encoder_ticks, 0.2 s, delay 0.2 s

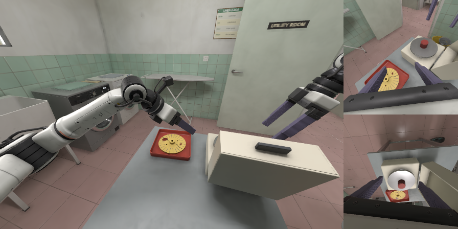R joints 108 53 -93 66 -63 95 130, 546 -327 221, 7 40 -92, -92 37 9, 128. L joints 77 30 -59 100 -109 73 16, 570 3 209, 46 -54 -71, -76 -65 0, 100. Torso joints 268. Base. Camera 160 9 484, 87 9 -49, 10 -99 0
3282,2651,993,2798,1333,3131,3530,128,2928,2387,1380,3191,804,2876,2227,100,268,0,0,2048

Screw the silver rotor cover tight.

3279,2662,999,2793,1339,3133,3511,128,2928,2386,1380,3191,803,2876,2228,100,268,0,0,2048
